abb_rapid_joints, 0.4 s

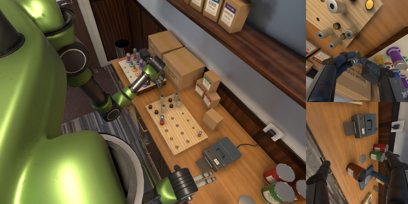R joints 6 -29 141 0 -109 0, 362 -248 206, 68 -7 -73, 73 -8 68, 126, tips 0 -75 146, 12 74 147, -12 74 147. L joints 15 3 110 -34 -106 -74, 493 379 174, 34 2 -94, -55 81 -19, 8, tips 0 13 144, 12 -11 146, -12 -13 146. Torso joints 781. Base. Camera 143 -291 996, 25 53 -81, 90 -44 -2
T_ROB_R: MoveAbsJ [5.5,-29.2,140.8,0.1,-108.8,0.4], vmax, fine, tool0;
T_ROB_R: g_MoveTo 126.1;
T_ROB_R: Set_thumb [0.0,-74.9,145.6];
T_ROB_R: Set_index [11.5,73.7,146.7];
T_ROB_R: Set_middle [-11.5,73.7,146.7];
T_ROB_L: MoveAbsJ [14.6,2.7,109.9,-34.3,-106.2,-74.4], vmax, fine, tool0;
T_ROB_L: g_MoveTo 7.9;
T_ROB_L: Set_thumb [0.0,12.9,144.0];
T_ROB_L: Set_index [11.5,-11.2,146.3];
T_ROB_L: Set_middle [-11.5,-12.9,146.4];
Set_torso [781.3];
Set_base [0.0,0.0,0.0];

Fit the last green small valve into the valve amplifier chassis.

T_ROB_R: Set_index [11.5,73.6,146.8];
T_ROB_R: Set_middle [-11.5,73.6,146.8];
T_ROB_L: MoveAbsJ [22.4,7.6,106.3,-36.0,-101.1,-101.9], vmax, fine, tool0;
T_ROB_L: g_MoveTo 0.0;
T_ROB_L: Set_thumb [0.0,-15.0,128.1];
T_ROB_L: Set_index [11.5,13.7,133.3];
T_ROB_L: Set_middle [-11.5,13.0,132.5];
